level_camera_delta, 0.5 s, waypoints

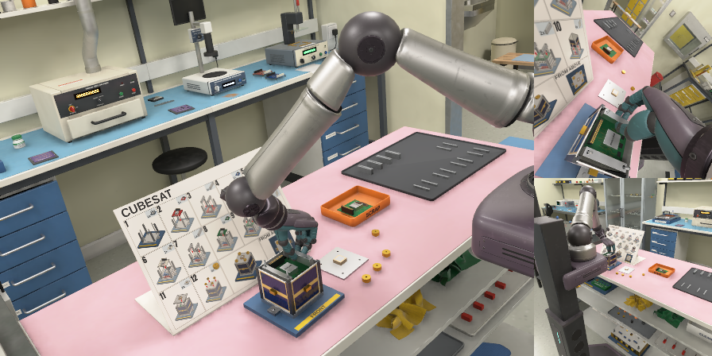R -18 606 937, 3 100 6, 73 -6 68, 8, tips 14 35 124, 24 57 126, 6 58 125, -10 42 56, -22 42 51. Base. Camera 1585, -6 41 91, 99 14 0

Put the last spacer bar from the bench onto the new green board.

R500486502500500500526t500488499i500514499m500512500r501498505l500499503 B500500500
